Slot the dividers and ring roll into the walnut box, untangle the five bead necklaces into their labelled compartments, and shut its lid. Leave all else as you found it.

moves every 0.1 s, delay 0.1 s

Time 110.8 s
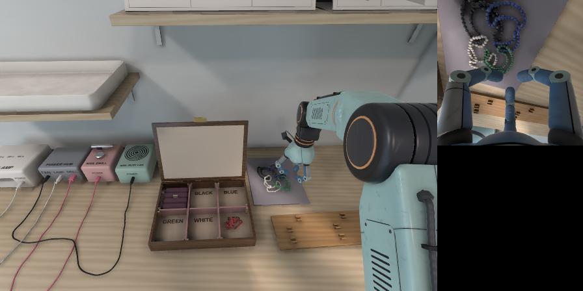C539 R564641379500600500599500486029t500477633i519511633m480511632e555541301 E492539

R501526501
R501522500
R501516500
R500510500
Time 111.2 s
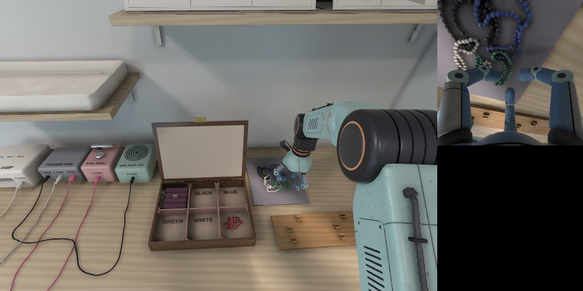C539 R565651379499600500599500486033t500475632i521512633m479512632e555545305 E492540

R500507500
hold
R500501500
Rt500506500i495498500m504498500
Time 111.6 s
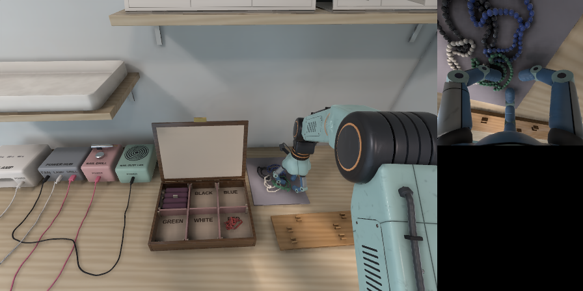C539 R565653379499600500599500486033t500475632i521512633m479512632e555547306 E492540

hold
Rt500505500i495497500m504498500
Rt500504500i495497500m504498500
Ri495497500m504498500
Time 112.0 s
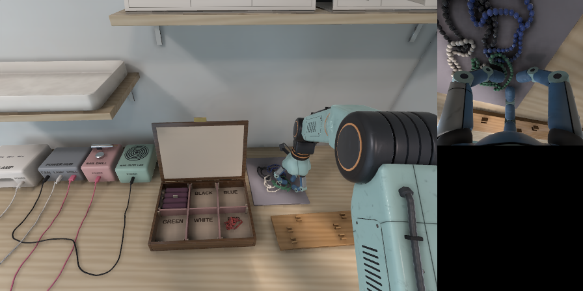C539 R565653379499600500599500486022t500481633i516510633m483510632e555547306 E492539

Rt500503500i495497500m504498500
Rt500504500i495497500m504497500
Rt500504500i495497500m504497500
Rt500504500i495497500m504497500
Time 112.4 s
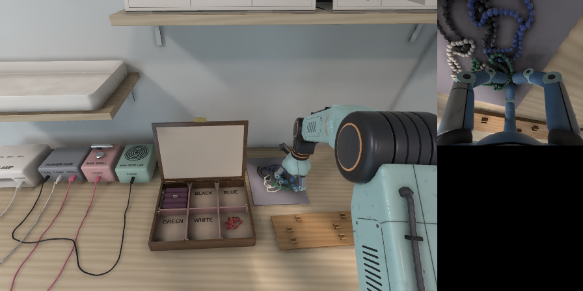C539 R565653379500600500599500486011t500486633i511506633m487507633e555547306 E492539

Rt500504500i495497499m505498500
Rt500505500i494496499m505498500
Rt500501499i498499498m506497499
Rt500503498i496498497m503498498
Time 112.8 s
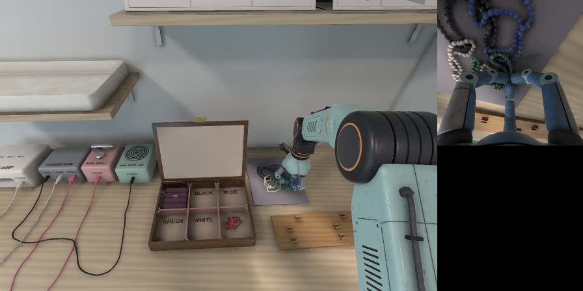C539 R565653380499600500599501486007t500488634i509505635m490506634e555547306 E492539

Rt500505496i493496494m506497495
Rt500508495i490494493m509495493
Rt500508495i489493492m510495493
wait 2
R500491500
R500481500502500500500
R499471498508500502500
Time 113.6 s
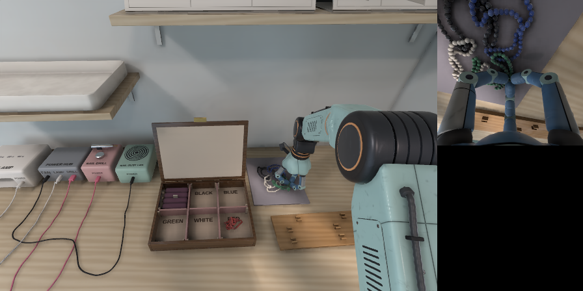C539 R565652379499600500599501486006t500488634i509505634m491505634e555546305 E492539

R498463497513500503500
R498460497515500504500
R498461497516500505500
R498462497517500505500
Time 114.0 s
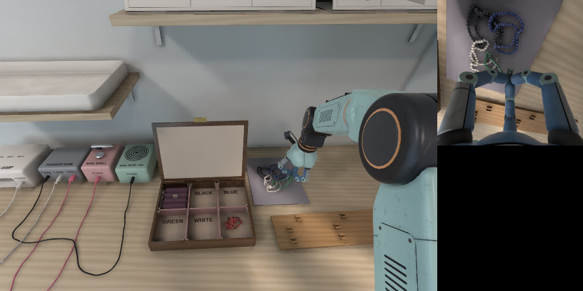C539 R564637379496598517599507486006t500488634i508505634m491505634e555534294 E492539

R498461497517500505500
R498460497517500505500i492494493
R498462498516500505500t500509494
R498465498515500504500
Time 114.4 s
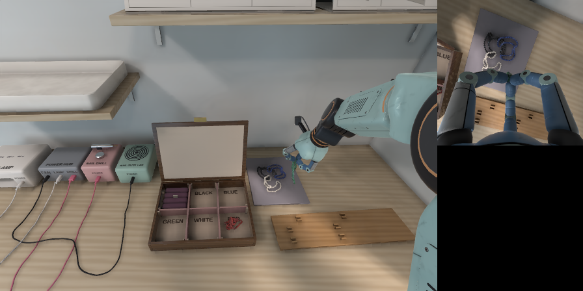C539 R562619378488590542598518490003t500487635i507505633m493505632e553522278 E492539

R498469498514500504500
R498475499511500503500
R499482499508500502500
R499488500505500502500
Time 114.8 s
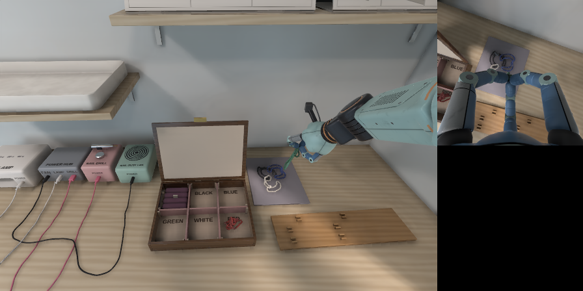C539 R561605378484579559597525494003t500487635i507504633m494505632e552517267 E492540

R499492499504500501500
R500496500
R500498500
hold
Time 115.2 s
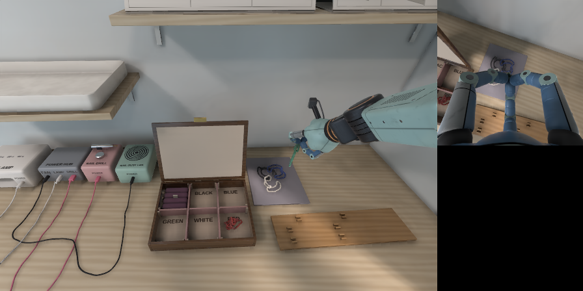C539 R561601378483575564596526495002t500488635i506505633m494503631e551515264 E492540

Ri492494494
hold
hold
hold
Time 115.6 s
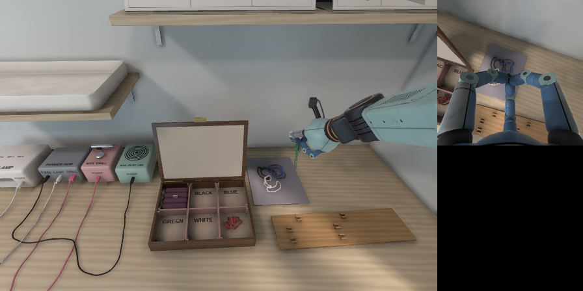C539 R561601378483575564596526495002t500488635i506505633m494503631e551515264 E492539

hold
hold
hold
hold
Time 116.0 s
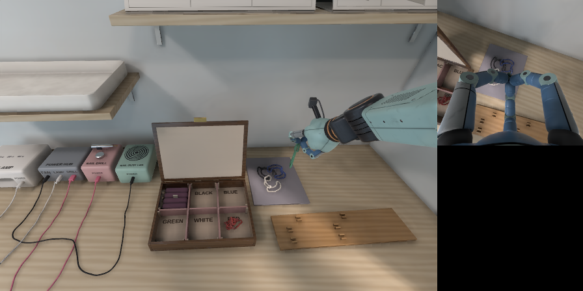C539 R561601378483575564596526495002t500488635i506505633m494503631e551515264 E492539

hold
hold
hold
hold
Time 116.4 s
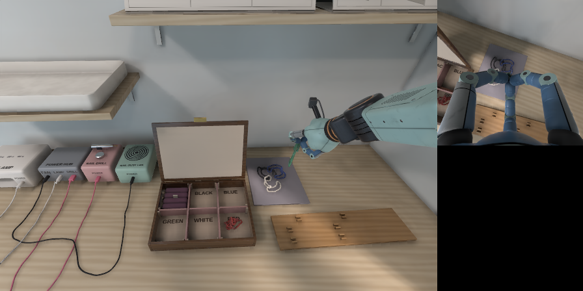C539 R561601378483575564596526495002t500488635i506505633m494503631e551515264 E492539

hold
hold
hold
hold
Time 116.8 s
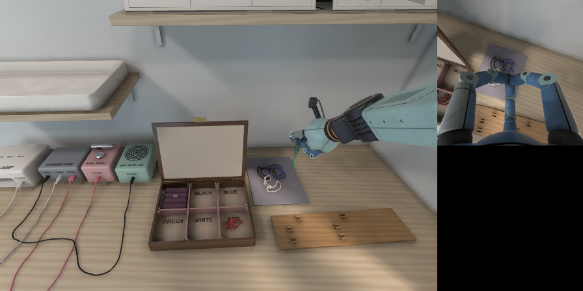C539 R561601378483575564596526495002t500488635i506505633m494503631e551515264 E492539

hold
hold
hold
hold
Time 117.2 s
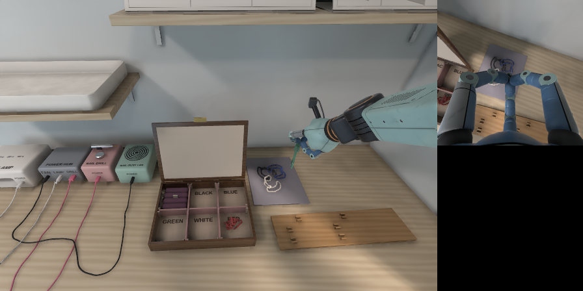C539 R561601378483575564596526495002t500488635i506505633m494503631e551515264 E492539

hold
hold
hold
hold
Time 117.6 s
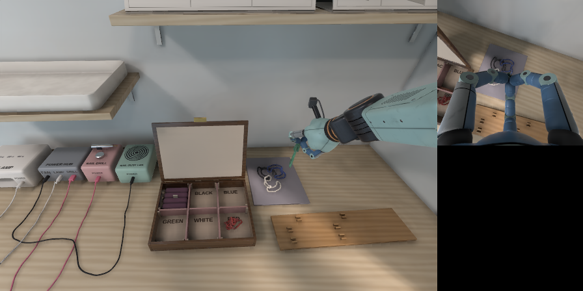C539 R561601378483575564596526495002t500488635i506505633m494503631e551515264 E492539

hold
hold
R490500496499499502500
R479501491498498503500
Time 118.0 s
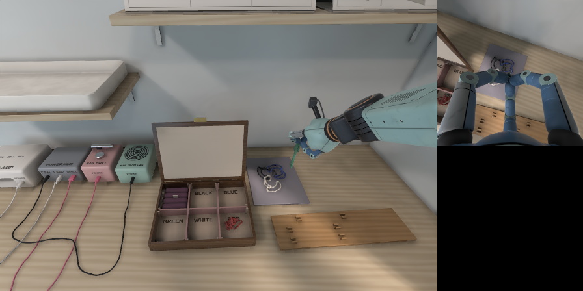C539 R561601378483575564596526495002t500488635i506505633m494503631e551515264 E492539

R469501487497498504500
R464501484496498505500
R460501483496497506500
R458502482496497507500
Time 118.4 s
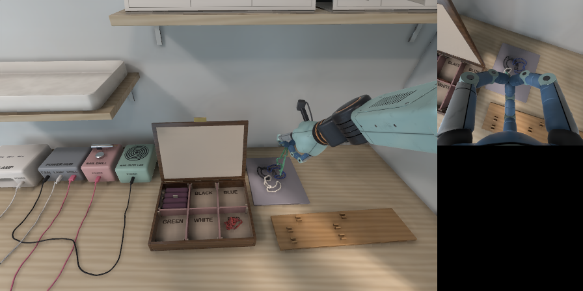C539 R549602373476576561595532497000t500489634i506504633m494503631e549514259 E492540

R457501482495497507500
R456501481495497506500
R457502481496497506500
R457502482495497507500
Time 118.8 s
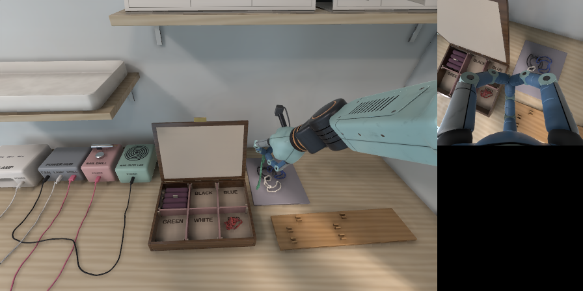C539 R529602364467577554592540498000t500489634i506504633m494503631e547513254 E492539

R456501482495497507500
R456501482495497507500
R457501481495497506500
R457502481496496506500
